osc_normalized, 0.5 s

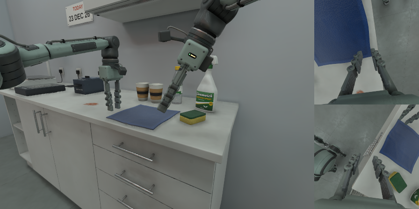R 497 235 131, -9 46 -88, 93 35 8, 41. L 571 522 62, 0 0 -100, -100 0 0, 28. Camera 147 49 231, 82 50 -26, 52 -85 0

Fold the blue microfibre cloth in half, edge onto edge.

[0.310, 0.389, -0.329, 0.150, 0.168, -0.512, 0.53, -0.036, 0.093, -0.139, 0.000, 0.000, 0.000, 0.53]
